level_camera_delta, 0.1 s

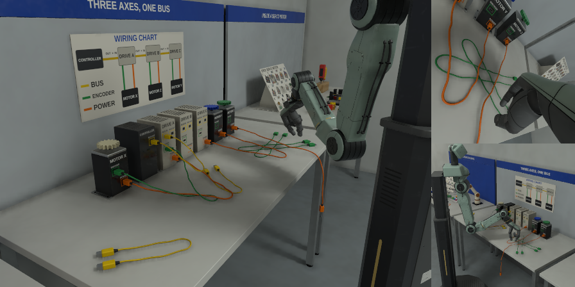R 350 436 1419, 37 93 1, -43 16 89, 10, tips 20 35 148, 21 77 150, 8 52 90, -13 49 80. Base. Camera 521, 0 32 95, 100 0 0

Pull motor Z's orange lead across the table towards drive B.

R520506480506525507501t500500500i499500500m500500500r500500500 B500500500
